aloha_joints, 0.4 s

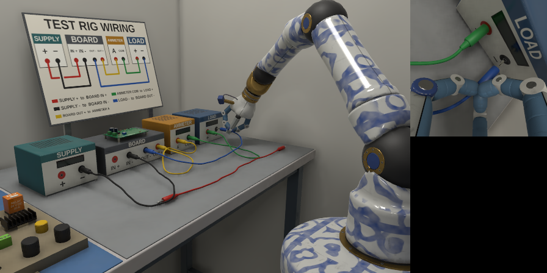R joints 24 38 -3 81 34 36 6, 681 -223 45, 55 6 -83, 49 -83 27, 1, tips 0 -8 133, 6 3 130, -7 6 134. Torso joints 431. Base. Camera -138 631 323, 72 -65 -25, -67 -74 0
[0.424, 0.672, -0.050, 1.412, 0.591, 0.625, 0.097, 0.00, 0.000, -0.008, 0.133, 0.006, 0.003, 0.130, -0.007, 0.006, 0.134, 0.431, 0.000, 0.000, 0.000]

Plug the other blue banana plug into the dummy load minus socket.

[0.423, 0.703, -0.051, 1.376, 0.590, 0.629, 0.101, 0.00, 0.000, -0.001, 0.128, 0.002, 0.001, 0.127, 0.003, -0.002, 0.126, 0.431, 0.000, 0.000, 0.000]
